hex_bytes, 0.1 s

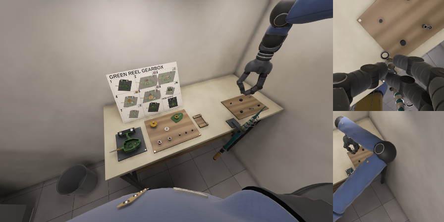R 461 415 514, 1 99 -12, 92 -6 -38, 0, tips 0 -12 177, 15 15 179, -15 6 176. Base. Camera 591, 0 76 66, 100 0 0

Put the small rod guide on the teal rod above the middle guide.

72886976E8187E499AFFF800800800800800800800800800800800800
